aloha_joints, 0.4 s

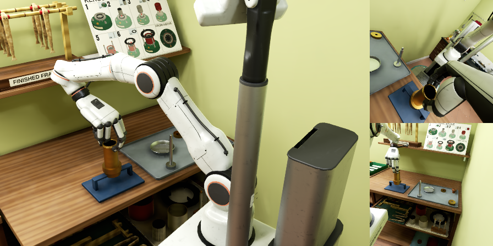R joints -3 40 67 -64 143 115, 590 -23 188, -2 -3 -100, -98 -20 2, 44, tips 21 33 176, 34 99 178, 9 98 178, -14 61 79, -31 60 72. Torso joints 471. Base. Camera -371 759 923, 54 -69 -47, -78 -62 2
[-0.046, 0.693, 1.175, -1.109, 2.504, 2.003, 0.32, 0.021, 0.033, 0.176, 0.034, 0.099, 0.178, 0.009, 0.098, 0.178, -0.014, 0.061, 0.079, -0.031, 0.060, 0.072, 0.471, 0.000, 0.000, 0.000]

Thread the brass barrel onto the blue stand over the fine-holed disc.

[0.106, 0.721, 1.139, -0.708, 2.466, 2.581, 0.21, 0.022, 0.044, 0.175, 0.032, 0.094, 0.176, 0.009, 0.093, 0.176, -0.015, 0.061, 0.079, -0.031, 0.060, 0.073, 0.471, 0.000, 0.000, 0.000]
